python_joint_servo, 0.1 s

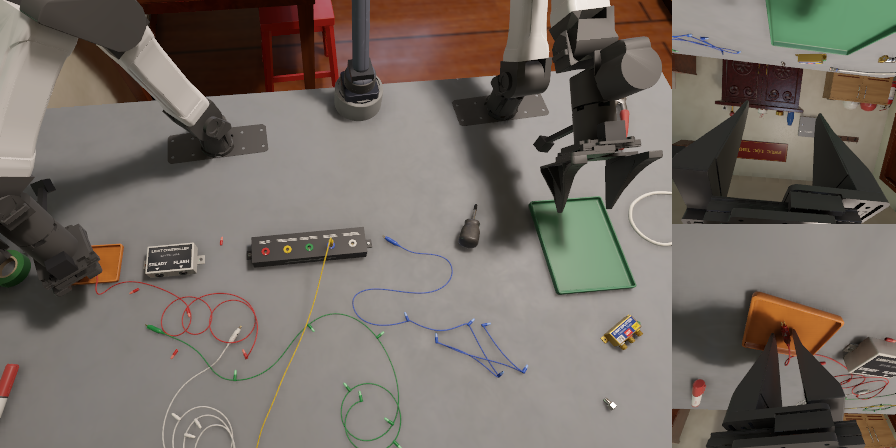R joints -45 14 112 49 76 -71, 290 -530 17, 23 11 -97, -45 89 -1, 19. L joints -2 -42 156 1 85 -7, 354 298 114, 91 -7 -42, 11 99 8, 75. Camera 597 -158 713, -41 8 -91, 16 99 1
right.servo_j([-0.787, 0.239, 1.957, 0.856, 1.328, -1.247])
right.gripper.move(0.019)
left.servo_j([-0.028, -0.735, 2.725, 0.016, 1.478, -0.128])
left.gripper.move(0.075)

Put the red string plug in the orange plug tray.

right.gripper.move(0.021)
